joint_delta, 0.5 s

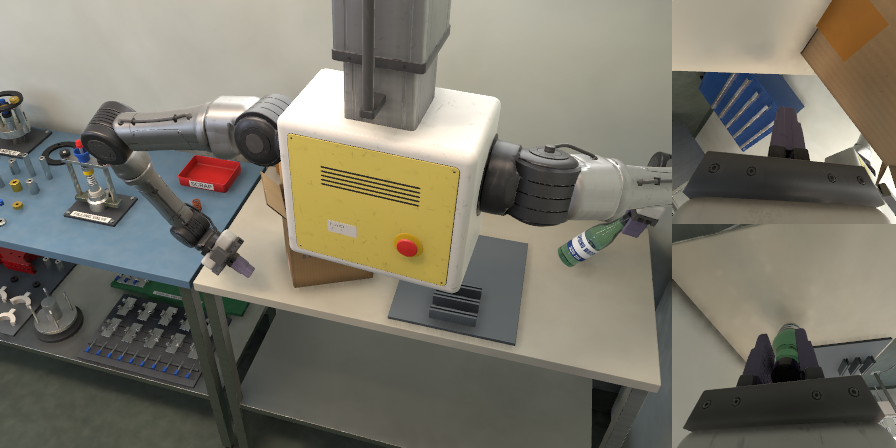R joints 72 57 -105 72 103 -57 93, 529 -446 1012, -2 20 -98, -99 -11 0, 29. L joints -6 81 -69 98 -16 43 148, 128 390 940, -1 -85 -53, 57 -44 69, 0. Torso joints 572. Base. Camera -794 -253 2039, 69 30 -66, 38 -92 -3

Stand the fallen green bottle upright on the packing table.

R576473432659271448791494 L500500500500500500500501 B500500500
